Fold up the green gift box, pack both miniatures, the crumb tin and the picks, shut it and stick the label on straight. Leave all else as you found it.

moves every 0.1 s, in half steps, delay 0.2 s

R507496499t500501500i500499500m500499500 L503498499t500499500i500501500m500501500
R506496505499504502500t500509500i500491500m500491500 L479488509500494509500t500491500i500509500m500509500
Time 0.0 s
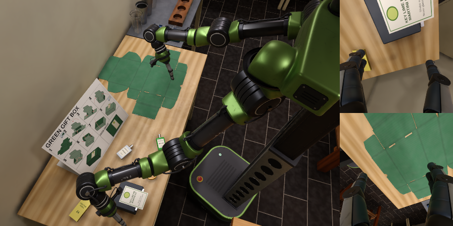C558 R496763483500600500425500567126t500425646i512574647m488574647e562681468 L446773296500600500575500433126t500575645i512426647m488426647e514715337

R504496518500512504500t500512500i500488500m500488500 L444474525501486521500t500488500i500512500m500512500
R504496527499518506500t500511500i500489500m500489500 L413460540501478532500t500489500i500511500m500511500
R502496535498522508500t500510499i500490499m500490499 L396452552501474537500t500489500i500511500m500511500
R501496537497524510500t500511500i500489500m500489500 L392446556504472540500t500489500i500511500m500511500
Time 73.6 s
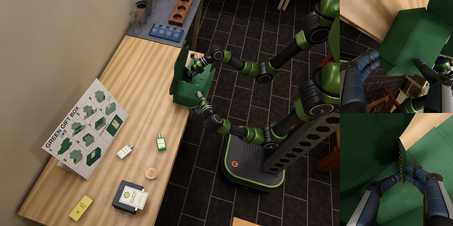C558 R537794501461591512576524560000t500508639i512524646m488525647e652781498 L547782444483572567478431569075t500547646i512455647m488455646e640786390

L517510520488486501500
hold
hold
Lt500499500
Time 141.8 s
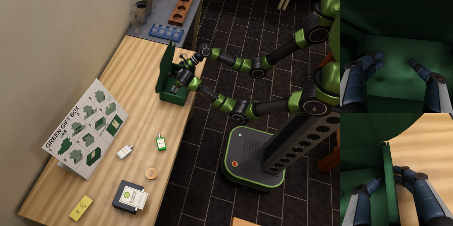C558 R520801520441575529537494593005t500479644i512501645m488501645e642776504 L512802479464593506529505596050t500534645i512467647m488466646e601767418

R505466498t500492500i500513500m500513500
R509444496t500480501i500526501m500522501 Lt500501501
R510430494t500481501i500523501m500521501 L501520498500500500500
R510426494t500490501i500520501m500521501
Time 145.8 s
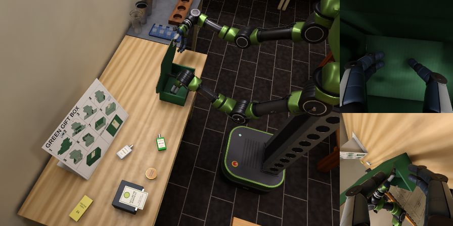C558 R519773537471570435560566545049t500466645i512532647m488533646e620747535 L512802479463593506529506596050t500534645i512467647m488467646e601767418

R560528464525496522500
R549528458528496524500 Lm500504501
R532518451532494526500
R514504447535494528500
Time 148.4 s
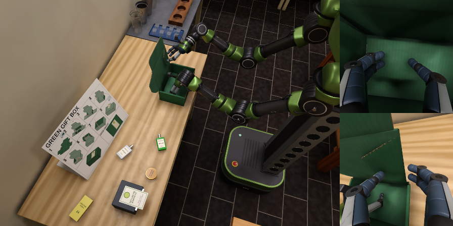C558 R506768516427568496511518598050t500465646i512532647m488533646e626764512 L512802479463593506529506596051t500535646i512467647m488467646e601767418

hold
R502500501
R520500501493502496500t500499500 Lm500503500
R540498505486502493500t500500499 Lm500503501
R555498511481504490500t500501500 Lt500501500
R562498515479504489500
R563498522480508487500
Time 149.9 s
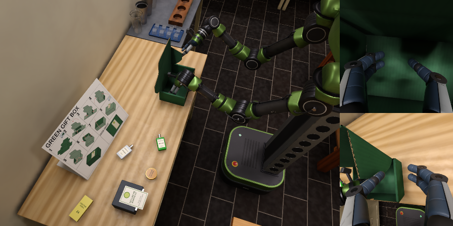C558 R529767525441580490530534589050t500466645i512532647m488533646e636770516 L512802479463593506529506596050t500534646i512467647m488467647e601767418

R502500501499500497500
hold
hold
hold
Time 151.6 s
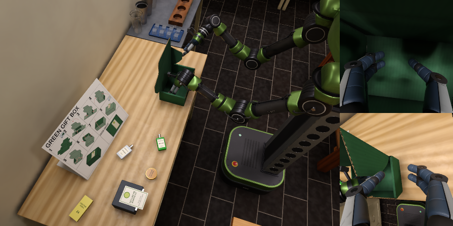C558 R531768526443582489532534589050t500466645i512532647m488533646e637771517 L512802479463593505528506596050t500535646i512467647m488468647e601767418

R527498467508500493500 L511430497m500498499
R519504456511500488500 L511424497
R506514442516500482500 L508422497
R494522434521498477500 L506424497m500499500
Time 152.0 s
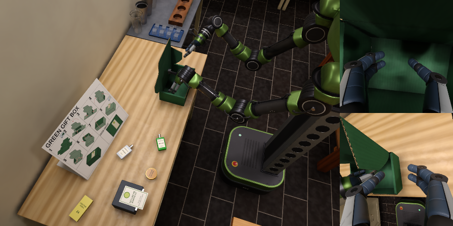C558 R534767523445583492532531590050t500466645i512532647m488533646e638772515 L513794479463593505529506596050t500534646i512467647m488468647e601767419

R486530423525498477500 L507428495504500497500
R482536418527498478500 L510434489509498491500
R477540415526498480500 L511448474517494484500
R470540414524498481500 L511460461526490475500
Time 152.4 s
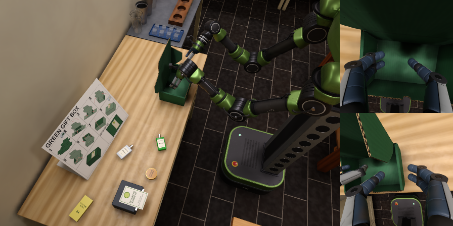C558 R533772512455590501535516592050t500466645i512532647m488533646e635771510 L514782479463593506529505596050t500534646i512467647m488467647e599765420

R468542418521496482500 L505470444533488472500
R467544424520496483500 L498476431535486468500
R475546444515498488500 L486480418535484468500
R484548462 L477484411535482468500
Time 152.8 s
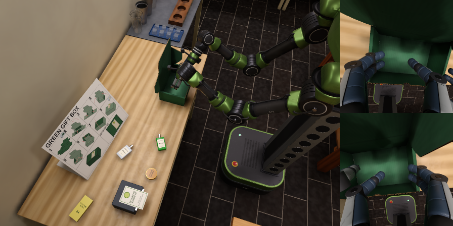C558 R528779500466593513534500594050t500466645i512532647m488533646e630769502 L515776473475595518523488597050t500534646i512467647m488467647e596764416

R492548480 L466486405532478469500
R497550489501500498500 L457488401532476469500
R500552496 L446492400531476471500
R501554498 L438496398533476472500
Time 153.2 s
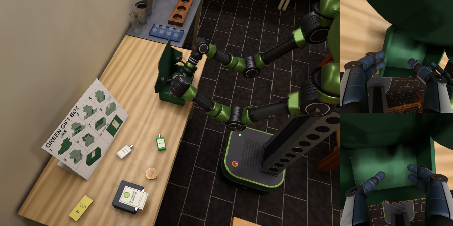C558 R525787493470594518533493594050t500466645i512532647m488533646e628767497 L511773459489593534509467594050t500534646i512467647m488467647e593764406

R503556499 L429498402533476472500
R503554499 L424500408533476472500
R504548500 L416500427535476473500
R502540501 L413502450535478473500
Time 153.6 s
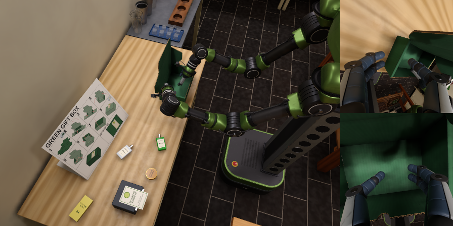C558 R525795493470594518533493594050t500466645i512532647m488533646e630769497 L501773443498587550490450586050t500534646i512467647m488467647e587761396

R502534501 L423502491533484476500
R504532502 L439498531528488481500
R504528502 L468498560519494485500
R504532505 L495498570512496490500
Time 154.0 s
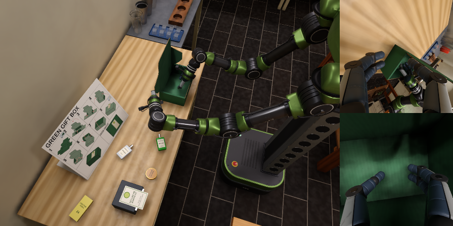C558 R525802493470594518533493594049t500466645i512532647m488533646e631770497 L487773437504575565473438573050t500534646i512467647m488467647e578751389

R504534505t500498501 L506500553
Rm500500501
Rt500497502 L500500513500500500500
hold
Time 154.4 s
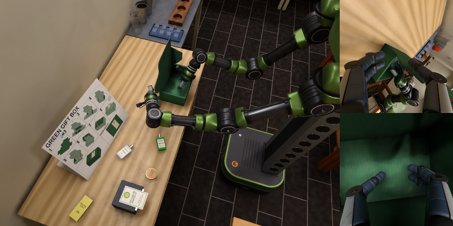C558 R525802492468593517533494594048t500467644i512532647m488533645e632770497 L486772446507570571468435568050t500534646i512467647m488467647e574746392

hold
Rt500496502m500499502
Rt500495502 L510502498499504502500
L526506493500512504500
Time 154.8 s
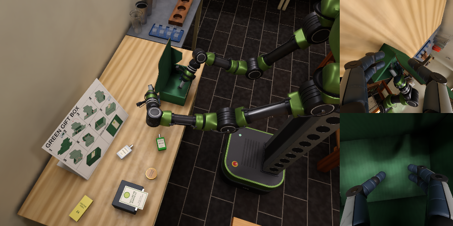C558 R525802492468593517533494594048t500468645i512532647m488534646e632770497 L486772447507570571468435568050t500534646i512467647m488467647e574746393

R504534505501500498500t500495502m500499502 L545510487501518507500
Rt500495502 L557510482503522508500
Rt500494502 L564516482500518513500
L566522485497514523500
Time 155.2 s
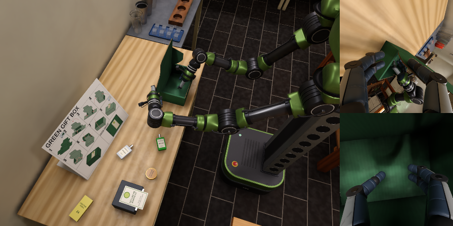C558 R525802492468593516533495594048t500467645i512532647m488533646e632770497 L490773445509571570474434570050t500534646i512467647m488467647e575748392

Rm500500502 L566526494493508530500
Rt500494502 L563524506490506536500
Rt500493502 L553516519489504539500
L544506532487506543500
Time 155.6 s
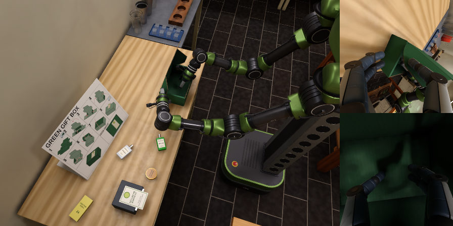C558 R525802492468593516533495594048t500467645i512532647m488533646e632770497 L501776443505573568488433573052t500536646i512467647m488467647e584758391

Rm500500502 L528492542488508545500t500498500
L509482548488510545500
Rt500492501 L492476550488510545500
Rm500501502 L483472550488512545500t500501500
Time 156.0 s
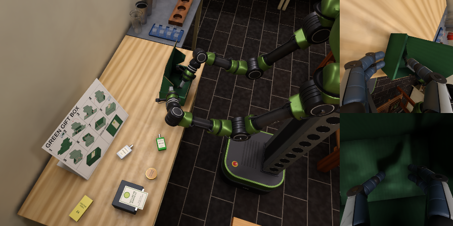C558 R525802493468593516533495594048t500467646i512532647m488532646e632770497 L507777447489577563506437578049t500533646i512467647m488467647e594767393

L478472550486512544500
Rt500492501 L475474548486510544500t500503500
Rm500502502 L472478549486510544500
L470480550486508544500t500504500
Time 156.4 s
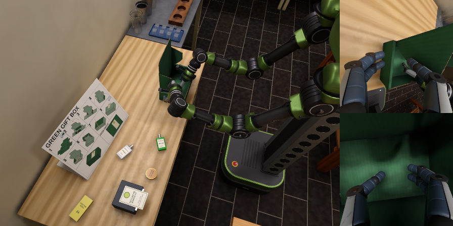C558 R525802493468593517533494594049t500467646i512532647m488532647e632770497 L504772455473576559525447581047t500531645i512467647m488467647e595768397

Rt500492501 L465482549484506544500
Rm500503502 L460486551482506543500t500504500
L455490551481504540500t500504500
L449496550479502536500
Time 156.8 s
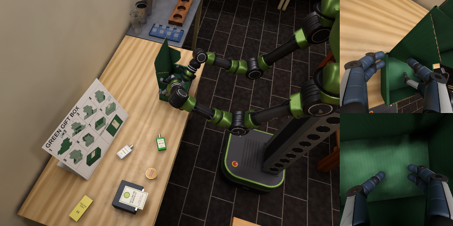C558 R525802493468593517533494594049t500466645i512532647m488532646e632770497 L499769462457573554540462583049t500533645i512467647m488467647e594767401

L454500541482500526500
Rt500491501m500504502 L468500526489500517500t500502501
L485502512
L493502505498500504500t500501501
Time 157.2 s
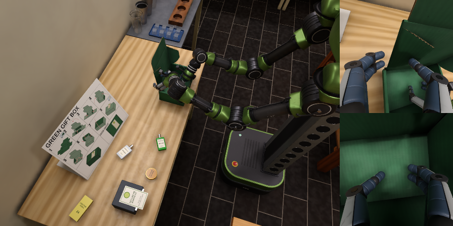C558 R525802493468593517533494594049t500466645i512532647m488532646e632770497 L492768469445569547547479586051t500535645i512467647m488467647e592764406

Rm500505502
hold
R504534502
Rm500506502 Lt500501500
hold
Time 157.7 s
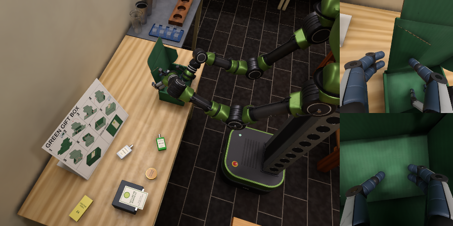C558 R525802493468593517533494594049t500466645i512532647m488532646e632770497 L490768470443568546548482586051t500535646i512467647m488467647e591763407

hold
Rt500491502 Lt500500501
hold
Rm500507503 L505502494503498495500
L522500480506498489500
L534498466507498483500
Rm500508502 L540498453508496480500t500499499
Rt500491501 L539498448508494477500
L537502443507490474500
